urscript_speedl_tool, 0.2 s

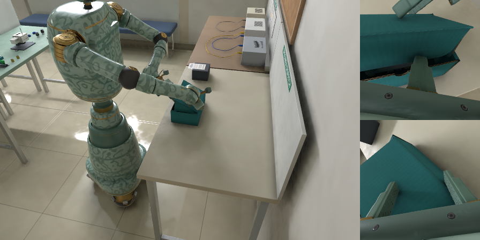R 78 815 1151, 20 70 69, 58 48 -65, 79. L -42 825 1194, 67 50 -54, -63 0 -78, 0. Base. Camera 919, -1 63 78, 100 2 0

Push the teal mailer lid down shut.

speedl(in_tool([-0.005, -0.011, 0.020, -0.01, 0.00, -0.50]), a=5) # right
rq_move(76) # right
speedl(in_tool([-0.027, 0.029, -0.056, 0.00, 0.00, 0.00]), a=5) # left
rq_move(255) # left
set_base([0.000, 0.000, 0.00])
